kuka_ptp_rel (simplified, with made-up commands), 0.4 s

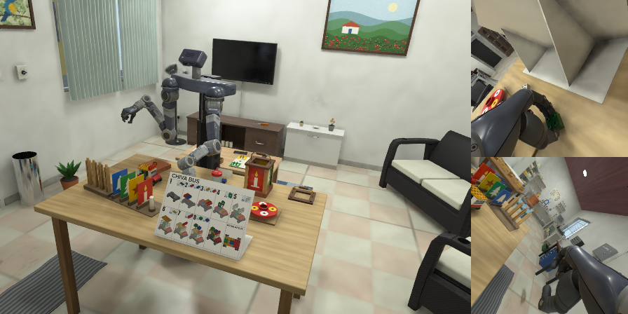R joints 83 8 -17 133 59 -97 -53, 350 -373 242, 46 -14 -88, 87 28 41, 20, tips 16 22 107, 17 72 108, 6 43 74, -10 40 66, -21 39 59. L joints 37 48 -33 44 -11 -72 70, 576 524 25, 0 0 -100, -20 -98 0, 27, tips 15 -25 124, 24 -67 125, 7 -68 125, -10 -40 65, -21 -39 58. Torso joints 599. Base. Camera 1656 1549 906, -75 -55 -37, -61 79 6

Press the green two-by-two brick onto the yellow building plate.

L: PTP_REL {A1 0.84, A2 0.77, A3 0.77, A4 4.99, A5 0.46, A6 -4.92, A7 -2.64}
L: GRIP(11.3)
L: SET_thumb({thumb_x 0.0, thumb_y -2.7, thumb_z -1.4})
L: SET_index({index_x -0.6, index_y 3.0, index_z -1.6})
L: SET_middle({middle_x -0.8, middle_y 2.2, middle_z -1.6})
L: SET_ring({ring_x 0.1, ring_y 0.1, ring_z -3.1})
L: SET_little({little_x 0.5, little_y 0.0, little_z -2.4})
